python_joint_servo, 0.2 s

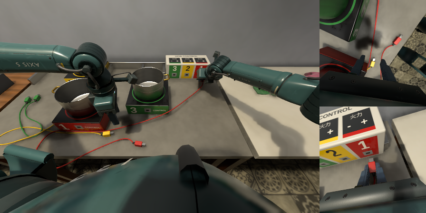R joints 83 20 -98 63 -119 47 47, 706 -110 36, 63 11 -77, 18 -98 0, 18. L joints 109 62 -108 133 -84 83 3, 328 222 99, -1 0 -100, -92 -40 0, 45. Torso joints 319. Base. Head 11 49. Camera 106 15 444, 65 13 -75, 20 -98 0
right.servo_j([1.456, 0.355, -1.708, 1.094, -2.084, 0.815, 0.815])
right.gripper.move(0.018)
left.servo_j([1.899, 1.081, -1.881, 2.323, -1.467, 1.456, 0.055])
left.gripper.move(0.045)
torso.move(0.319)
base.move(0.000, 0.000, 0.000)
head.move(0.199, 0.851)

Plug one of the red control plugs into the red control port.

right.servo_j([1.453, 0.340, -1.703, 1.065, -2.068, 0.807, 0.787])
right.gripper.move(0.000)
left.servo_j([1.898, 1.080, -1.881, 2.321, -1.466, 1.457, 0.056])
